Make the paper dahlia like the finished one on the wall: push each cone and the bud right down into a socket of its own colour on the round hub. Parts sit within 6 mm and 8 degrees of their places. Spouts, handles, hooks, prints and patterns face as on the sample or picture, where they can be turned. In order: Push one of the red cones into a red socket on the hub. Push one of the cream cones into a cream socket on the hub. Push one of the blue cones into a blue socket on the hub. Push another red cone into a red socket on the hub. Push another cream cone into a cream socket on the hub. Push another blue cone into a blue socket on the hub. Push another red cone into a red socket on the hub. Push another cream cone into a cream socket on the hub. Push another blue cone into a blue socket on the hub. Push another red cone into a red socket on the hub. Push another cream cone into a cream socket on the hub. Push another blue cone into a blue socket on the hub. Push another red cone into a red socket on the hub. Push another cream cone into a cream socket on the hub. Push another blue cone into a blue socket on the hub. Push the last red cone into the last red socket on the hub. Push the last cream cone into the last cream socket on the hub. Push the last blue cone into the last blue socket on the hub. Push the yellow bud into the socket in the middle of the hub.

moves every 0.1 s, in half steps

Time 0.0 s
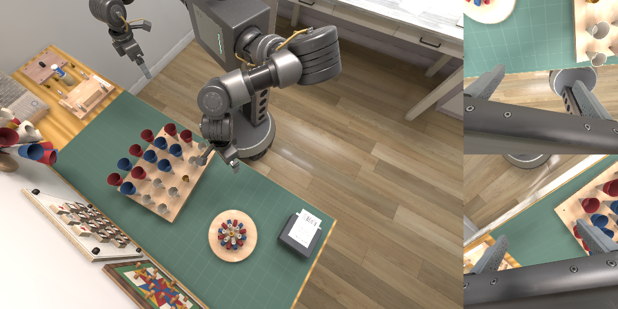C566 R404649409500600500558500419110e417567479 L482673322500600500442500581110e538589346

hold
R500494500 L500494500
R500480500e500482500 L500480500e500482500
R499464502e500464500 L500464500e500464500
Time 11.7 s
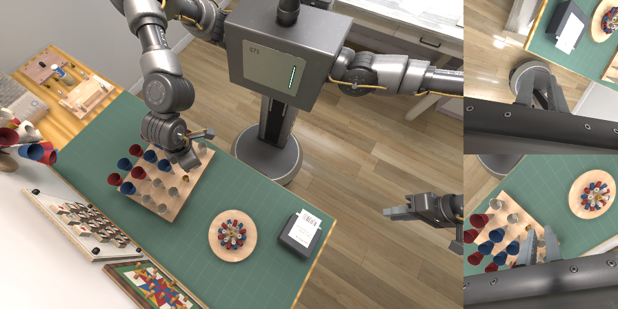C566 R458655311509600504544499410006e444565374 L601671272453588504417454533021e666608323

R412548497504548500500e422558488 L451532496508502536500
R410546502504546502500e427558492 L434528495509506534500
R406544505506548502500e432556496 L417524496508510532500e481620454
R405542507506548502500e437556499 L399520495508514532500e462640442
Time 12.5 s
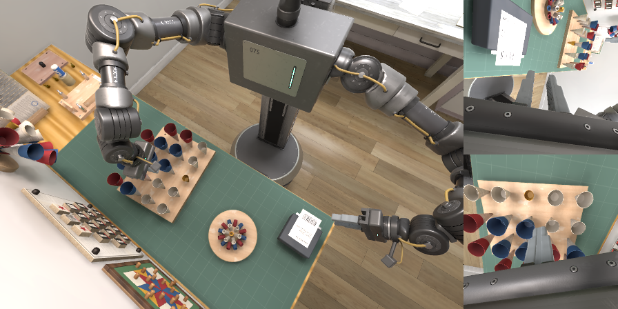C566 R418674314508600502474505404000e415589374 L563680271423558526452420537021e653647304

R411548520501542507500 L393500510500522511500e429518443
R413550519500540509500 L392500512497522507500e421514441
R422548518498534510500 L395500515496522505500e419506445
R434544517499530508500 L394502517495524502500e411498448
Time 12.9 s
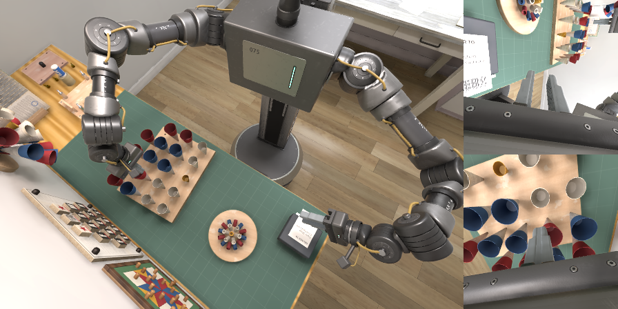C566 R400685318503600501447502415000e407598377 L539680273425554538464418545021e636650291

R451532513499522506500e476532509 L397504521491524500500e409490447
R468522508498514504500e481528509 L398508523486526496500e400484454
R485512504e489518506 L400514524483528493500e391474459
L403520523480528491500e387460459
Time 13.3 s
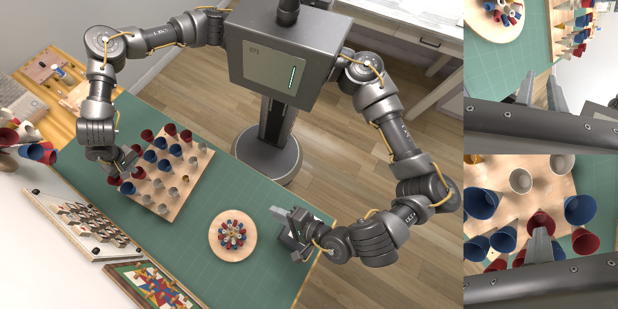C566 R392691320500600500437500422000e403604379 L516682278435559548473424559021e613647280

L410528517474528489500e386454470
L418536512471530485500e380450480
L431540503468528484500e387450490
L443542495466524483500e399450497
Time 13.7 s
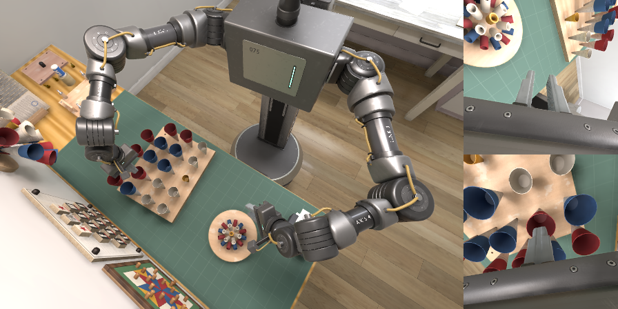C566 R392691320500600500437500422000e403604379 L498689281453575546481440578021e588636276

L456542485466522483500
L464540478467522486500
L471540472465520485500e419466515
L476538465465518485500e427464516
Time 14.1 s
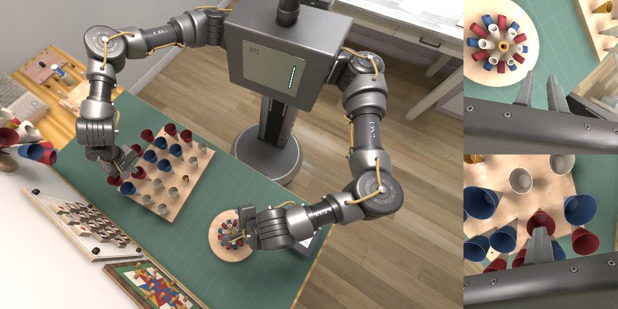C566 R392691320500600500437500422000e403604379 L490699276469590532490464593021e568628278

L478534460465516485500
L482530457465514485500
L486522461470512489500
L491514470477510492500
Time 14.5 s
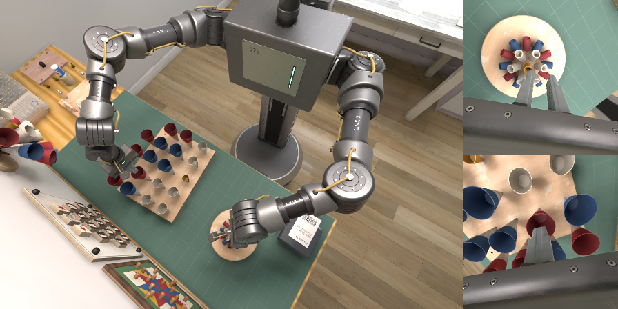C566 R392691320500600500437500422000e403604379 L486705267481598511498488599021e554624282

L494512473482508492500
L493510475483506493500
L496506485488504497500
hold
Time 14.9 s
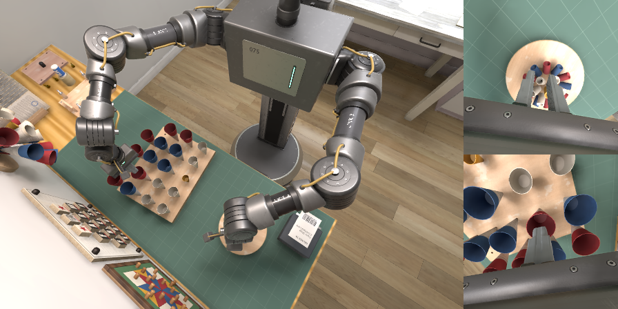C566 R392691320500600500437500422000e403604379 L484707263486599501503500600021e549623284

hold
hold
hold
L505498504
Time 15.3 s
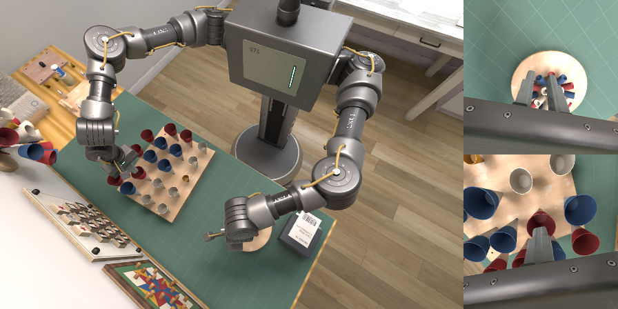C566 R392691320500600500437500422000e403604379 L485707262486599500503500600021e550623284

L511496509
L530494517
L547496527500502500500
L557498534
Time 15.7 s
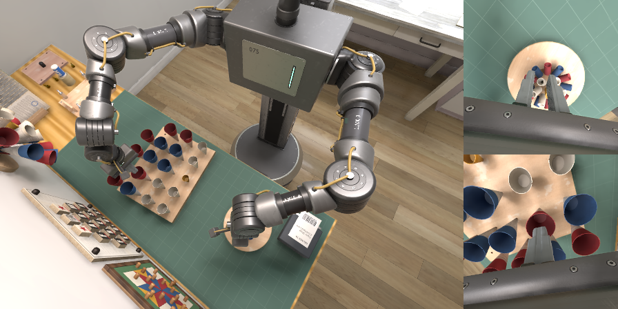C566 R392691320500600500437500422000e403604379 L490706266486599500504501600021e557623281

L553502534503502499500e557496484
L535506524e539494491
L519506512e519500495
L508504506
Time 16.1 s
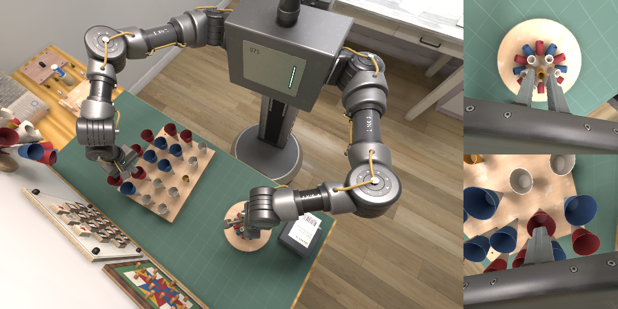C566 R392691320500600500437500422000e403604379 L499707271486599501505500600021e566622279

hold
hold
hold
R499504502 L501502498
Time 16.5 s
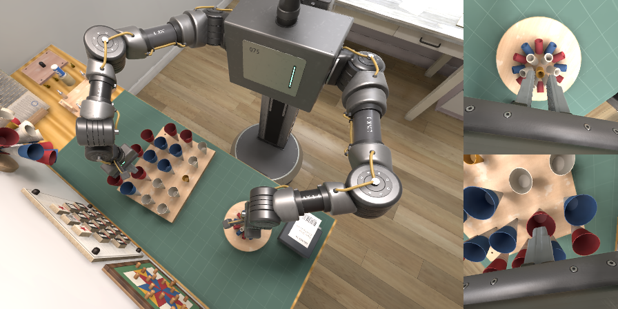C566 R392691320500600500437500422000e403604379 L499707272486599501505499600021e567622278

R498512504 L501506498497502501500
R499524502 L500512500
R500536500499500502500 L499514502
R500542500 L498516499
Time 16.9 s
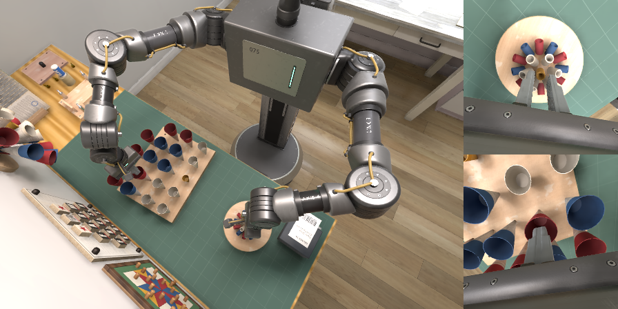C566 R392697320500600500437500422000e402607379 L499710271486599500506501600021e567624278

R502540501 L498516499
R500532500 L497512501
R499522502500500500512 L499508502500500500494
R499512502 L500504500
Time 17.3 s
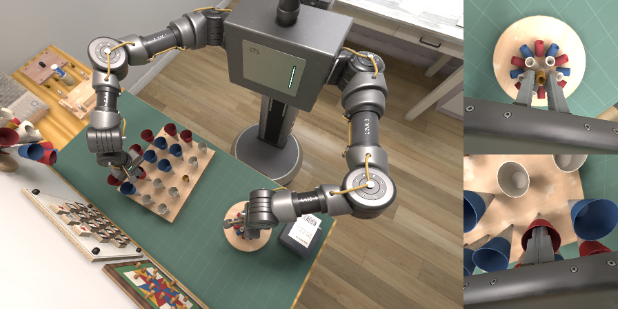C566 R392703321500600500437500422006e402611378 L499713271486599500506500600021e566626278

L500502500
R501502498
L500502500
L500502500500500500495
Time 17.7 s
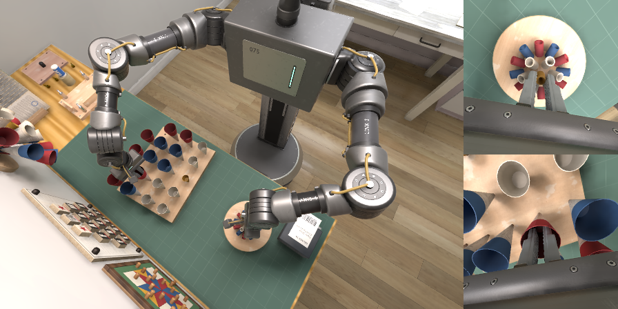C566 R392703321500600500437500422010e402611378 L499713271486599500506501600014e566626278

R500502500500500500500 L500500500
L500500500500500500495
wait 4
R501504498 L499494497500498500500
R501502498 L495488496500494500500
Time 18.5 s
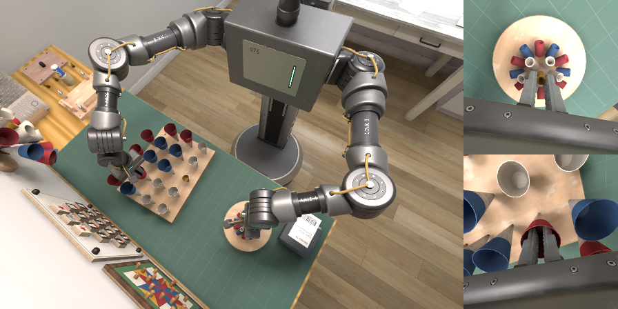C566 R392703321500600500437500422010e402611378 L499713271486599500505500600014e566626278

R501490498 L486488487499488502500
R501472498498500499500 L478492481499480502500
R503440499496504498500 L473492477500472500504
R509414500494510498500 L470492474500468500500
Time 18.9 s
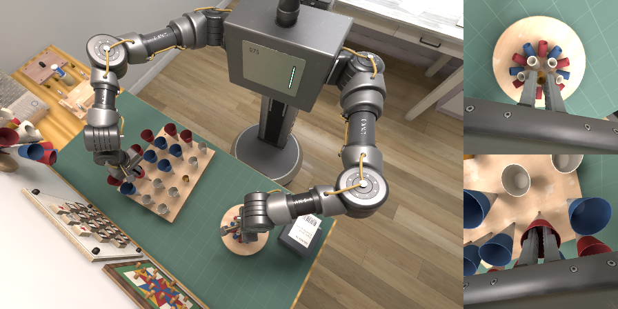C566 R392697320500600500436500423010e402607379 L494712267486599498490500599014e562626279

R525406502489524495500 L468494473498466499500
R541408501483538493500 L468496473498466499500
R548426501481546489500 L465496474499466502500
R551448503480550487500 L470496474499468502500
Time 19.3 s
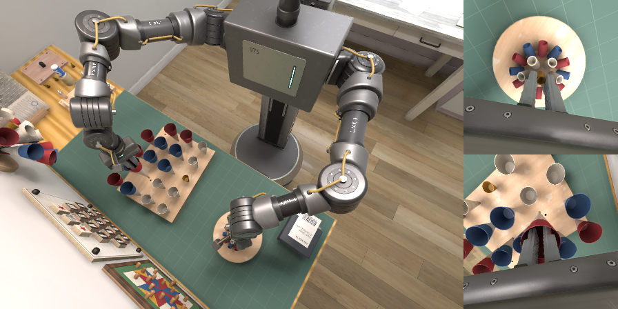C566 R400678320503599488419496442010e398599389 L487711261487599494465501594014e553628282

R556462501481552483500 L474498475500472500500
R559472500480552480500 L479498482500478500500
R564482498481552479500 L487504490498486499500
R566490498482552477500 L495510496
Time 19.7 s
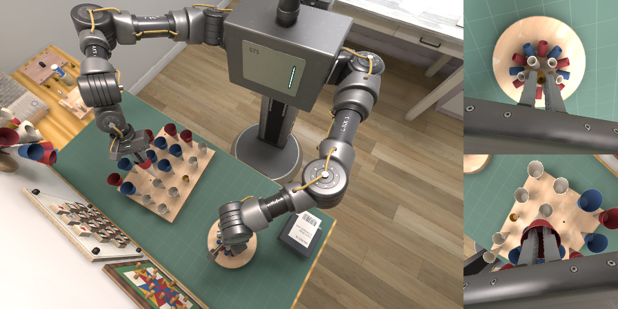C566 R412672320508595471402502478010e392601399 L483712257488599492449501586014e545629286

R569498497483550473500e482522527
R570504495482548470500 L500502500499500502500
R569510493483548469500
R567514492484548467500
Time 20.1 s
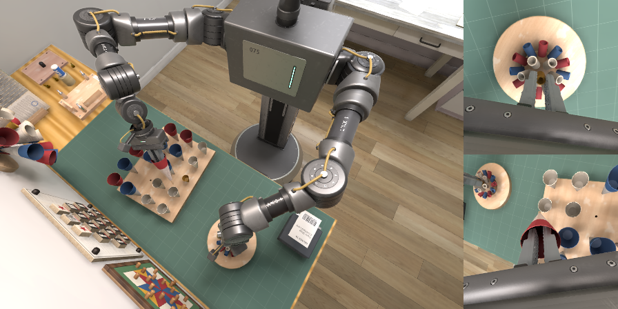C566 R427672319514588454403522513010e389607404 L483713257488599492449501586014e545630286

R568520490485546465500
R568524490486544463500
R568530488486544461500
R567532488487542459500e500546480
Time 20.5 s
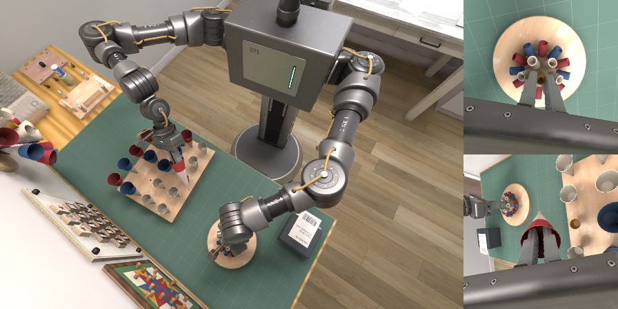C566 R442678316518578440422549540010e387616402 L483713257488599492449501586014e545630286

R564536484488538458500e501556478
R562540483486538457500e502568479
R562544479487536455500
R561550474490534454500
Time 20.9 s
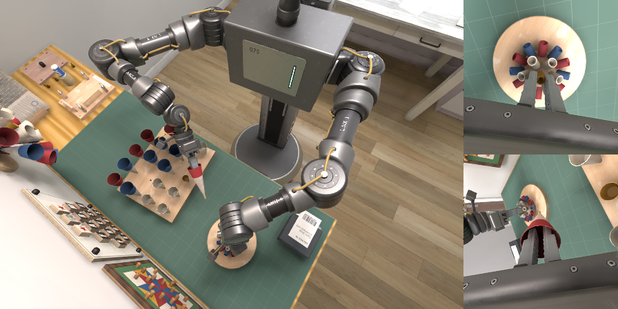C566 R456686312522565427457574552010e388630396 L483713257488599492449501586014e545630286

R562556462489530456500
R562560448490524463500
R550558436493516475500
R536552433495508487500e540568463
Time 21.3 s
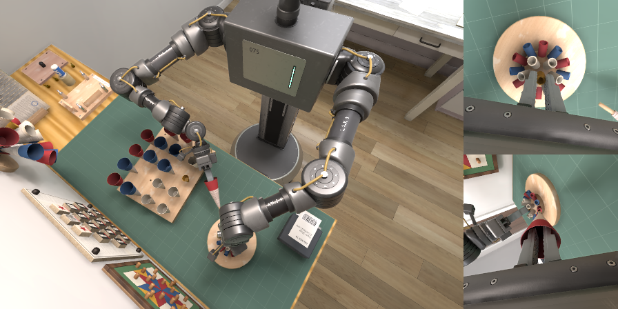C566 R469699302524554419488584553010e394653389 L483713257488599492449501586014e545630286

R521538446
R511520465
R505510485
R502502494
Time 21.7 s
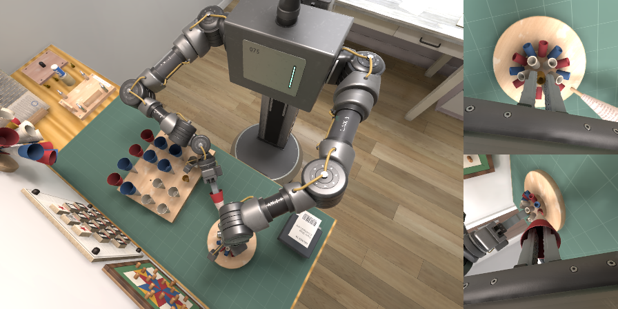C566 R472704293524552418491585552010e399659384 L483713257488599492449501586014e545630286

hold
hold
R504500502500502500500
R508500501501504498500
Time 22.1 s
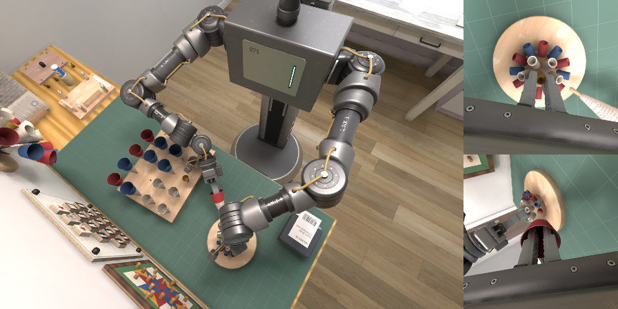C566 R473704293523552418491585552010e400659384 L483713257488599492449501586014e545630286

R514500502500508500500
R519500502500512500500
R520502500500512500500
R515502500498512499500
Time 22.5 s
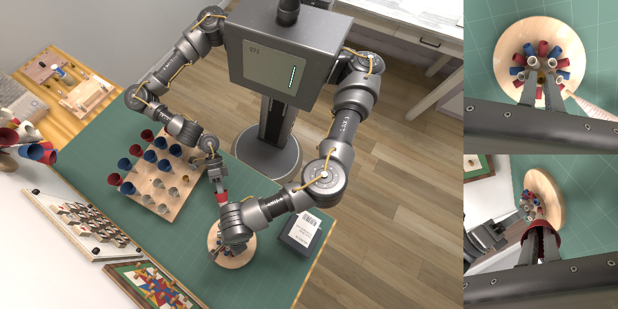C566 R476705293517552416496585552010e403661381 L483713257488599492449501586014e545630286

R512502498498510499500
R507504494500506500500
R505506489
R502508486
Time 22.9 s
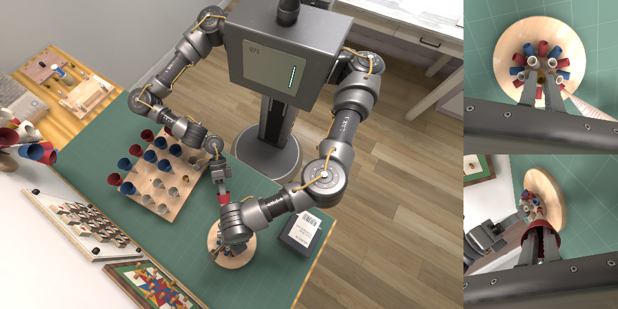C566 R478706292513552416498585552010e406663378 L483713257488599492449501586014e545630286

R502510481
R504510482
R503508484
R502508486
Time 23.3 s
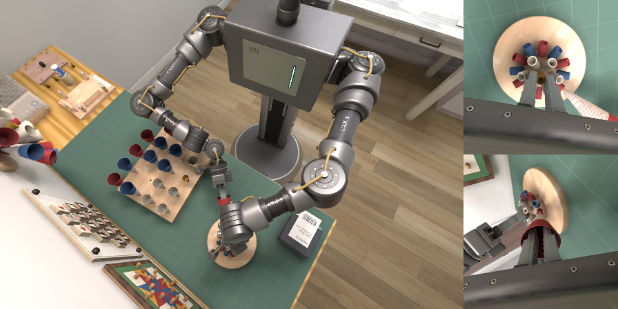C566 R478708288513552416498585552010e408664377 L483713257488599492449501586014e545630286

R502506486
R502504486
R501506483 L499502502
R503508477
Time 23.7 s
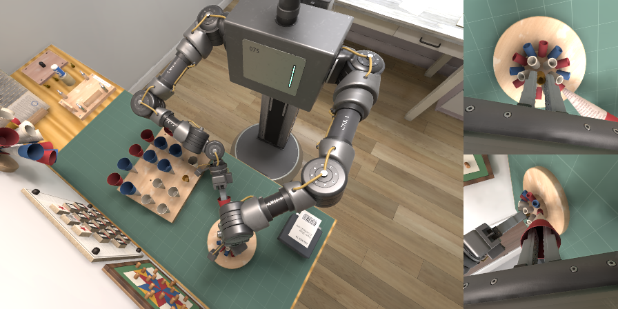C566 R479708288514552416498585552010e408665376 L483713257488599491449501586014e545630286

R503512473
R502514470500502500500 L498502504503500499500
R502516470
R501518468
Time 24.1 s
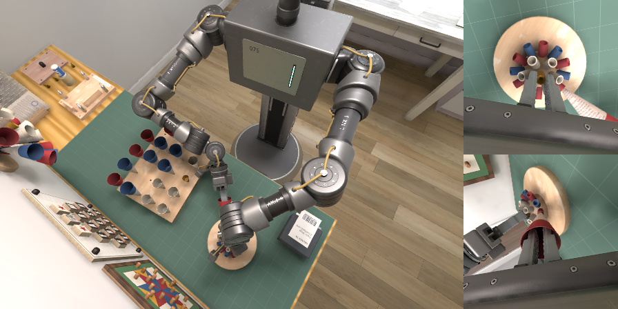C566 R479708287514552415498586552009e409665375 L483713256488599490448502585014e545630286

hold
hold
R500514480
R498510488e502496494
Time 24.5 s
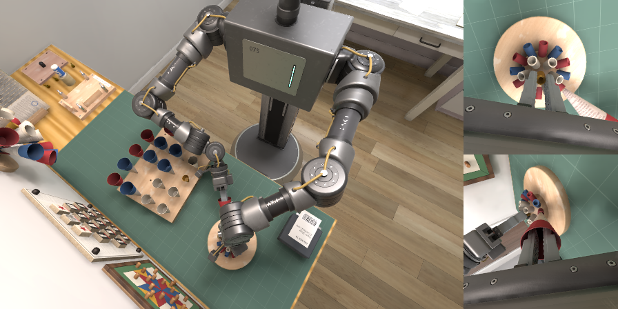C566 R479708286514551415498586552009e409665375 L483713256488599490448502586014e545630286

R496506498
R496504505500500500497
R497502507
R497500507502500501497 L497502507
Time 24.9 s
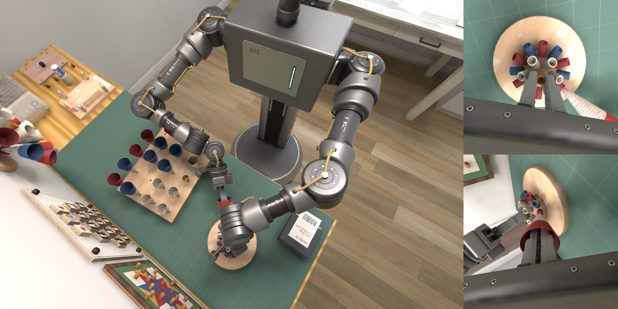C566 R479708287514551415498586552000e408665376 L483713256488599491448501586014e545630286

hold
hold
hold
hold
R502498501 L498502504
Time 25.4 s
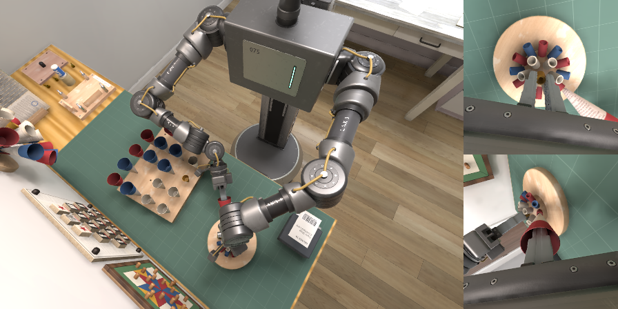C566 R478708287513552416498585552000e408664376 L483713256488599492448501586014e545630286

hold
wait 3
R499500502500500500512
R500502500
hold
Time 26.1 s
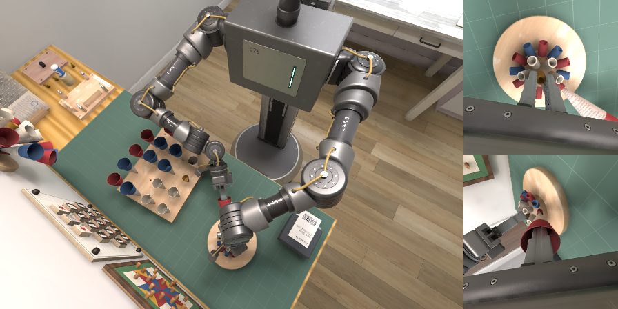C566 R479708287513552416498585552000e408664376 L483713256488599492448501586014e545630286

hold
hold
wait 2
R498500499498498504500
R498500499498494510500
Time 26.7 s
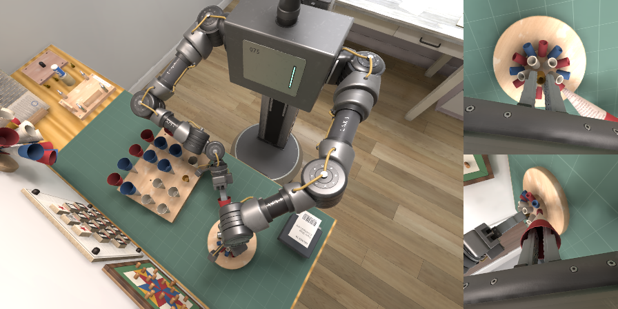C566 R479708287513552415497586552010e408664376 L483713256488599492448501586014e545630286

R498500499498490519500
R500500500496488524500
R500500500496490520500
R498500499499492513500
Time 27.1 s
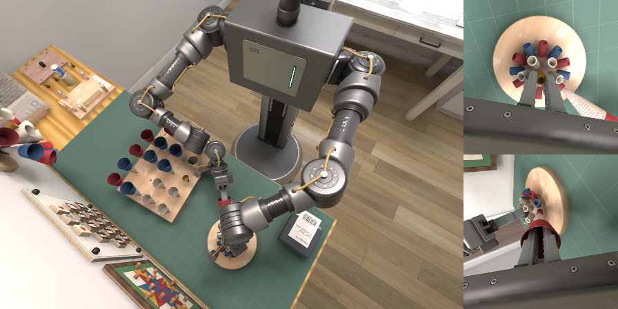C566 R479708287513552415480585549010e408662374 L483713256488599492448501586014e545630286

R496500498499496506500
R497504497
R499506493
R499506487
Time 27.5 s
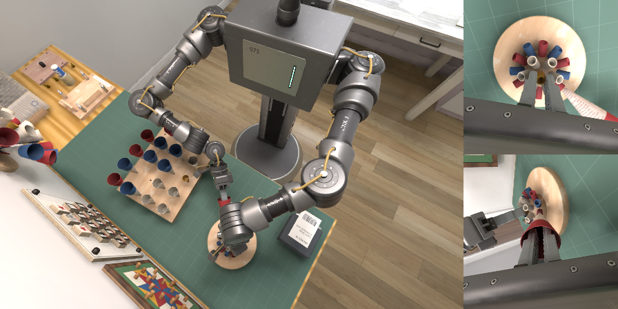C566 R479708287513552415477585548010e408661374 L483713256488599492448501586014e545630286

R500508480
R500510476
R501512472
R501516468
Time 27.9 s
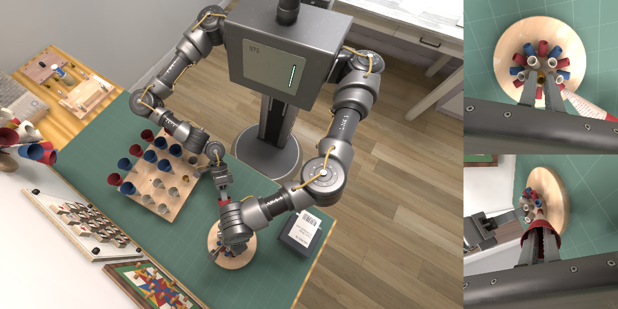C566 R479708287514552416477585548010e409661374 L483713256488599491448502586014e545630286

R500518465
R502518466 L497502507
R501518468
L495502511
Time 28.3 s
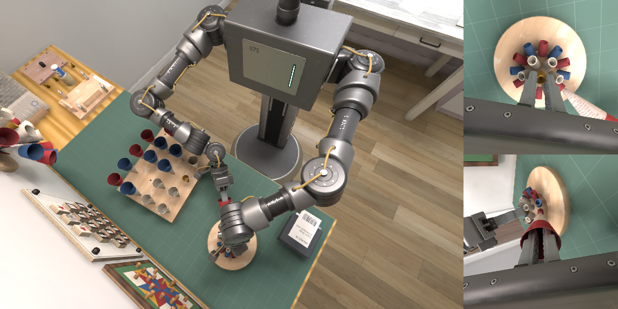C566 R479708286513552415477585548009e409661373 L483713256488599490448502585014e545630286

R497514477
R497510488
R495508496
R494504504500502500497e497496501
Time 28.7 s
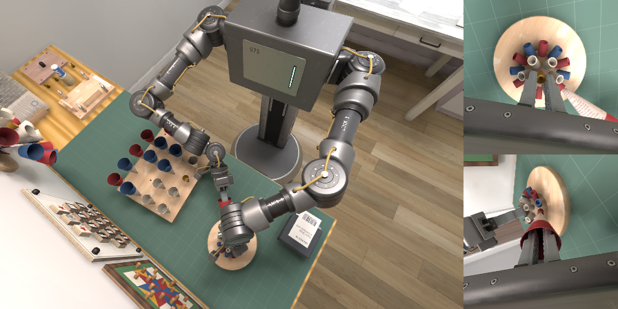C566 R479708286514551415477585548009e409662374 L483713256488599491448502585014e545630286

R496502505
R496502505 L496502509
R496500505
hold
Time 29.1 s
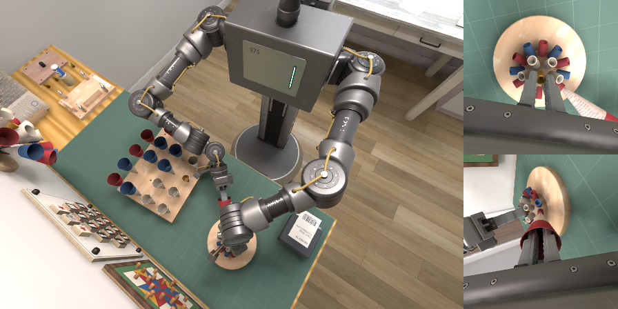C566 R479708287514551415477585548009e408661374 L483713256488599492448501586014e545630286

hold
R500500500502502501497
L499502502
R502500501500500500500
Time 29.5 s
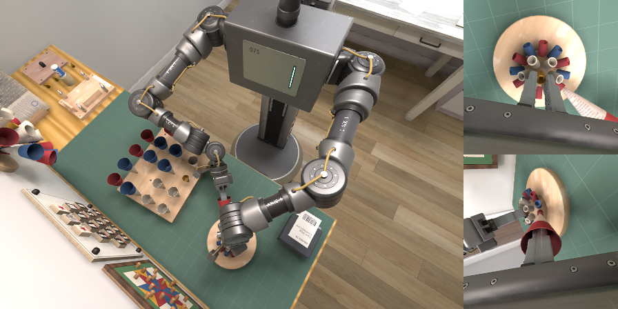C566 R478708287512552415477584549000e408661374 L483713257488599492448501586014e545630286

R500502500
L498502504
R500500500
hold
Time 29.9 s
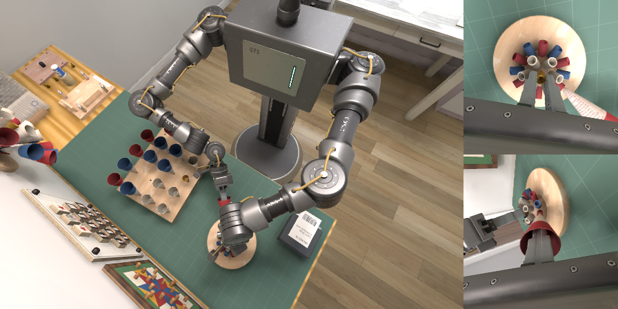C566 R478709287513552415477584548000e408661374 L483713257488599492448501586014e545630286

R500498504
R499496506500500500512
hold
hold
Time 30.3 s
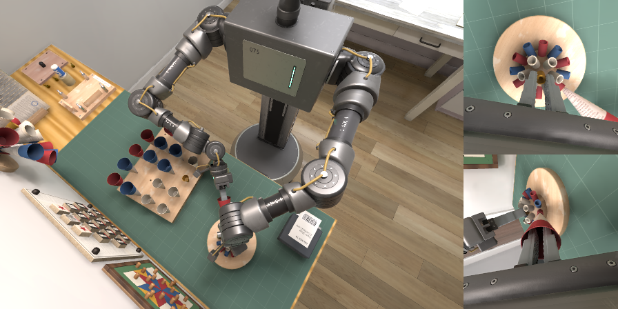C566 R478708287513552415477584548010e408661374 L483713257488599492448501586014e545630286

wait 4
R500500500500502496500
R500500500501504492500
R500500500502508486500
R502500501504510482500
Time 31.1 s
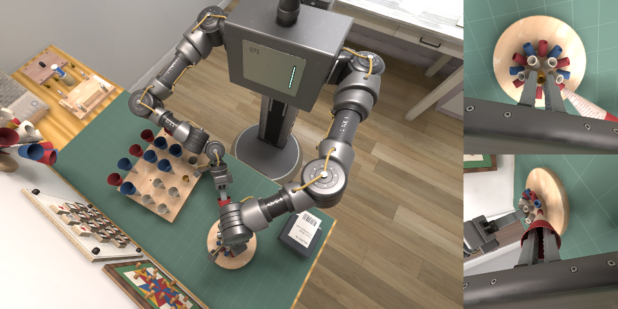C566 R478708287513552415484585550010e408662375 L483713257488599492448501586014e545630286

R502500501503508484500
R500502500502506490500
R501502498
R498504495501500498500
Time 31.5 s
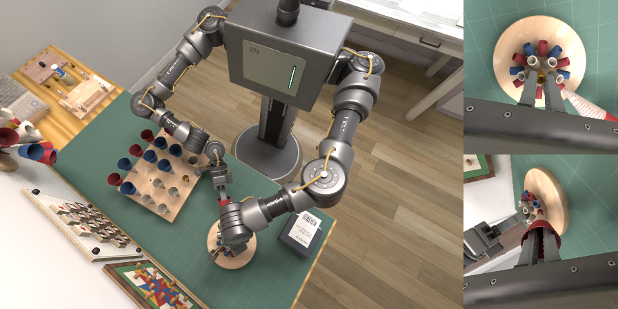C566 R478708287513552415494586551010e408664376 L483713257488599492448501586014e545630286

R500506491
R499506487
R502508481
R501510477
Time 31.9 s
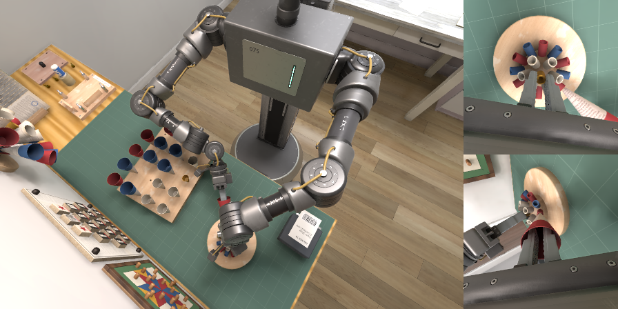C566 R478708287513552415494586551010e408664376 L483713257488599491448501586014e545630286

R501514472
R503516469
R502518466
R503518464 L499502508
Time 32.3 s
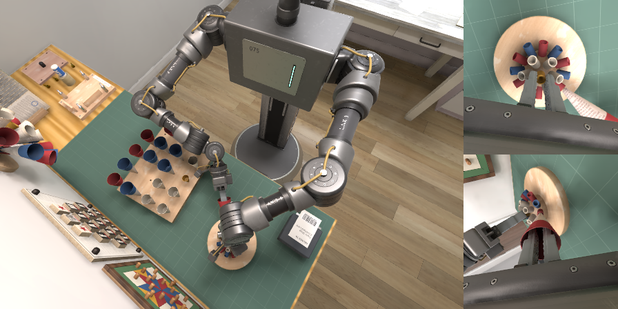C566 R479708286514551415494586551009e409664375 L483713256488599490448502585014e545630286

L496504509
hold
R498514480
R497510488
